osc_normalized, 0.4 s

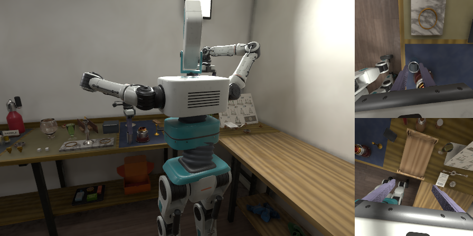R 380 -284 374, 0 0 -100, 0 -100 0, 128. L 454 257 95, 0 0 -100, 100 0 0, 38. Base. Camera -763 446 569, 87 -39 -30, -41 -91 1

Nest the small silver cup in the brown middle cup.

[0.000, 0.000, 0.000, 0.000, 0.000, 0.000, -1.00, 0.019, -0.037, 0.411, 0.000, 0.000, 0.000, 0.98, 0.000, 0.000, 0.000]
